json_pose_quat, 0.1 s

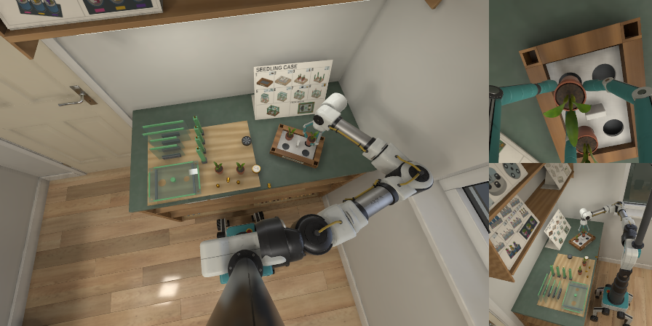R 491 -459 82, 0 0 -100, -27 96 0, 41, tips 0 -28 199, 23 13 199, -23 14 199. Base. Camera 54 -20 1030, 36 -5 -93, -17 -99 -1
{"arm": {"position": [0.491, -0.459, 0.082], "rotation": [0.000, -0.134, 0.991, -0.002], "gripper": 0.041, "thumb": [0.000, -0.028, 0.199], "index": [0.023, 0.013, 0.199], "middle": [-0.023, 0.014, 0.199]}, "base": [0.000, 0.000, 0.000]}

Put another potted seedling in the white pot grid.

{"arm": {"position": [0.491, -0.459, 0.079], "gripper": 0.026, "thumb": [0.000, -0.023, 0.198], "index": [0.017, 0.009, 0.198], "middle": [-0.018, 0.010, 0.198]}}
